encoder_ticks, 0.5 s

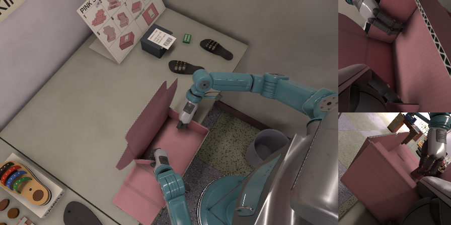R joints 42 32 -39 93 76 -75 -59, 471 -128 816, 8 6 -100, -3 100 5, 4, tips 16 39 122, 20 58 123, 4 59 124. L joints 23 16 -32 117 14 -74 -28, 488 89 839, 41 21 -89, -51 86 -2, 0, tips 12 -40 123, 20 -51 125, 4 -52 124. Torso joints 286. Base. Camera 318 219 1818, 22 -32 -92, -85 -53 -1
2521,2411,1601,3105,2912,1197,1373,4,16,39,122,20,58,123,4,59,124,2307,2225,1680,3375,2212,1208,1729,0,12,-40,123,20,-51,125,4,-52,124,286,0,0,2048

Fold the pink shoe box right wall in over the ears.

2493,2420,1638,3096,2974,1222,1311,0,20,68,108,20,40,115,5,49,119,2304,2227,1680,3359,2218,1215,1726,0,20,-77,103,19,-27,111,5,-41,119,286,0,0,2048
